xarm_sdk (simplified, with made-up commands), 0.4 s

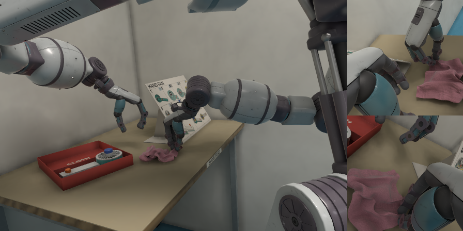R 499 189 31, 4 2 -100, 92 38 5, 0, tips 22 50 152, 30 68 154, 6 68 153. L 563 342 119, 1 -1 -100, -25 97 -1, 49, tips 21 -23 153, 30 -92 154, 6 -92 154. Base. Camera -432 378 358, 96 -20 -21, -22 -97 -8
right.set_servo_cartesian([498.6, 188.8, 31.3, 177.2, -0.1, 112.5])
right.set_gripper_position(0)
right.move_thumb(22.1, 49.8, 151.6)
right.move_index(29.7, 67.6, 154.1)
right.move_middle(6.2, 67.9, 153.3)
left.set_servo_cartesian([563.0, 342.1, 119.0, -179.3, 0.5, -165.2])
left.set_gripper_position(347)
left.move_thumb(21.4, -23.4, 153.3)
left.move_index(29.9, -92.3, 154.4)
left.move_middle(5.7, -92.3, 154.5)
base.move(0.0, 0.0, 0.0)

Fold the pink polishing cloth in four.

right.set_servo_cartesian([479.0, 163.2, 44.2, 179.4, -0.1, 106.8])
right.move_thumb(22.1, 56.2, 149.4)
right.move_index(29.1, 60.9, 151.3)
right.move_middle(6.3, 66.6, 152.8)
left.set_servo_cartesian([563.1, 341.9, 118.9, -179.4, 0.5, -165.3])
left.set_gripper_position(344)
left.move_thumb(21.4, -24.1, 153.3)
left.move_index(29.8, -91.6, 154.4)
left.move_middle(5.7, -92.4, 154.4)
base.move(0.1, 0.0, 0.0)
